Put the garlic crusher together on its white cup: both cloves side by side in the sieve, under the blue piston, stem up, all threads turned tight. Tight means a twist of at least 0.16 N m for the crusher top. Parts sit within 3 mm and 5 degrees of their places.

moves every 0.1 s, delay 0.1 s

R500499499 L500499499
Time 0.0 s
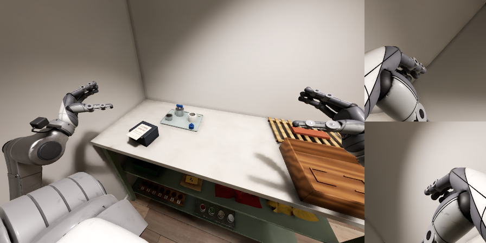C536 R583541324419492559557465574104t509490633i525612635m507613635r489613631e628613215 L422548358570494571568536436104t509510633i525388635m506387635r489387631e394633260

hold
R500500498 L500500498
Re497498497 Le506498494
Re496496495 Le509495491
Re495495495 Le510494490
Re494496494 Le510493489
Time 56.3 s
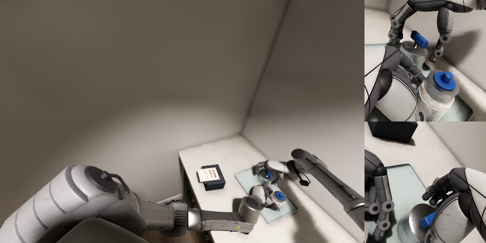C536 R624675349500600500425500566078t511504634i525598636m506598635r489599631e617595257 L623682321583554487484500401049t511494634i516405635m507453580r489457571e491643291

hold
Rt500501500i500499500m500498500r500498500 L499499500t500501500i500502500
Rt501505500i500496500m500495500r500495500 Lt500498500i500505500
Rm500495500r500495500 Li500505500
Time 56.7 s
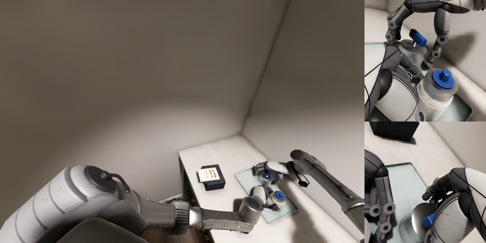C536 R624676349500600500425500566077t511504634i525598636m506597635r489598631e617596257 L623682322583554487484500401048t511494634i516406635m507453580r489457571e492643291

Rt501504500i500496500m500495500r500495500 Li500505500
Rt501504500i500496500m500495500r500495500 Lt500498500i500505500
Rt501504500i500496500m500495500r500495500 Lt500498500i500505500
Rt501504500i500496500m500495500r500495500 Li500505500
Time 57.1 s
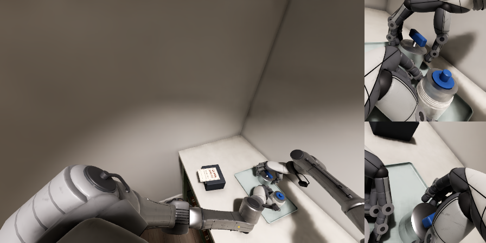C536 R624676349500600500425500566065t512510634i525592636m506590636r489591631e617596257 L623682322583554487484500401042t512492634i516413635m507453580r489457571e492643291

Rt501504500i500496500m500495500r500495500 Lt500498500i500501500
Rt501504500i500496500m500495500r500495500 Li500499500
Rt500499500i500495500m500500499r500495500
Ri500495500r500495500 Lt500498500
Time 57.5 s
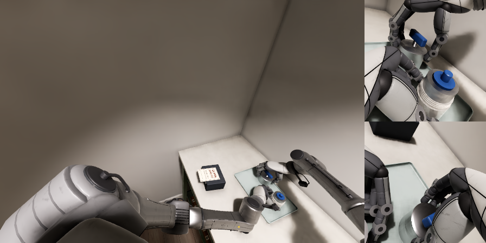C536 R624676349500600500425500566058t512513634i524587636m506586636r489585631e617596257 L623682322583554487484500401040t512490634i516414635m507453580r489457571e492643291

Ri500495500r500495500
Ri500495500r500495500 Lt500498500
Ri500495500m500500501r500501500 Lt500498500
Rt500501500i500495500
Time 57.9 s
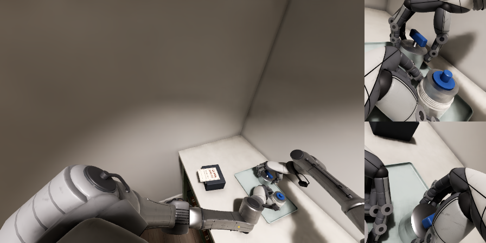C536 R624676349500600500425500566057t512511634i524581636m506587635r489580631e617596257 L623682322583554487484500401039t512488634i516413635m507453580r489457571e492643291

Rt501507500i500497499m500499500r500499500
Rt502522498i499490498m500495499 Lt500498500
Rt503535494i499483496m500491498r500496499
Rt503537492i498479495m500491498r500494499 Lt500498500
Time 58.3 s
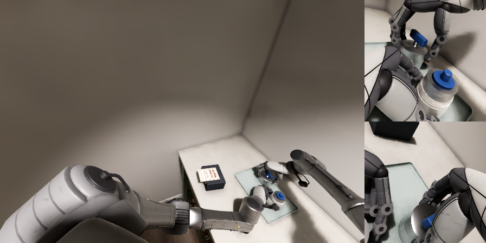C536 R624676349500600500425500566053t513514634i525580635m506586635r489581632e617596257 L623682322583554487484500401037t512487634i516413635m507453580r489457571e492643291

Rt503537491i498477494m500488498 Lt500498500
Rt503537491 Lt500501500i500501500
Rt503537491 Lt500488498i501514498m500500498r500500498
Rt503537490r500494499 Lt502474495i503527494m500500496r500500497
Rt503537490 Lt503465492i504535491r500500497
R498497499t503537490 Lt502466492m500500497r500500497
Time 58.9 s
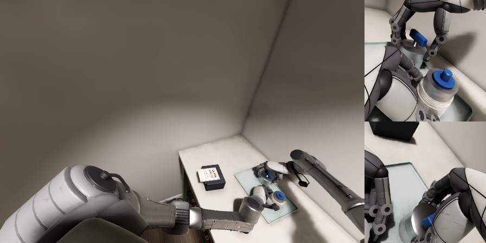C536 R624676349500600500425500566051t513515634i525579635m506585635r489581631e617596257 L623682322583554487484500401033t513484634i516416635m507453577r489456569e492643291

R498487499t503537491 Lt503464491i504536490m500500497r500500497
R498475499t503537491 Lt503464491m500500497r500500497
R498463499t503537491m500489497e515483493 Lt503464491m500500497r500499497
R498456498t503537491e517479493 Lt503464491m500500497r500499497
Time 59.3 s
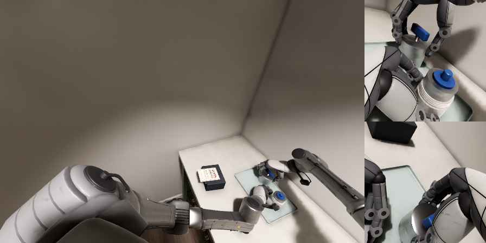C536 R624669349500600500425500566051t513515634i525579635m506585635r489581631e622592253 L623682321583554487484500401033t513484634i516417635m507453574r489456565e492643291

R499453499t503537491e514478495 Lt503464491m500500497r500499497
R499455499t503537491 Lt503464491m500500497r500499497
R498462500t502537491 Lt503464491m500499497
R498472500t502537491 Lt503464491r500499498
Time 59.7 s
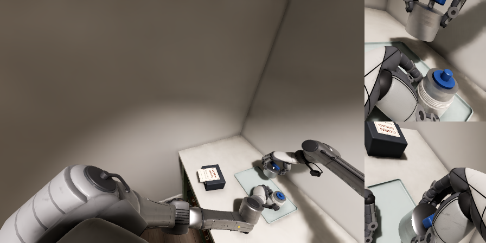C536 R624650349500600500425500566051t513515634i525579635m506585635r489581631e629583249 L623682322583554487484500401033t513484634i516417635m507453570r489455561e492643291

R498484500t502537491 Lt503464491r500499499
R498493500t502537491 Lt503464491
R498498499t502537491 Lt503464491
Rt502537491 Lt503464491
